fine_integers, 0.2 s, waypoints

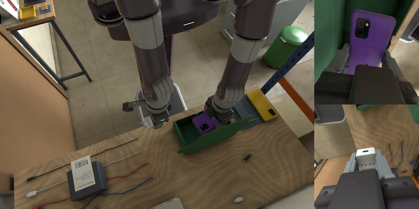R 423 -137 1015, 0 -7 -100, 100 8 -1, 41. L 448 98 927, 0 1 -100, -98 -19 0, 74. Base. Camera 663 -179 1629, -44 9 -90, 27 96 -3
42314,-13692,101514,20967,22747,-819,4081,44821,9782,92659,-24164,19994,66,7431,0,0,0

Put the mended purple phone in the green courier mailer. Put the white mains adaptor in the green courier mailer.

42352,-13773,101500,21007,22720,-827,3118,46421,6747,91935,-23337,20942,-110,6423,7,-1,-1
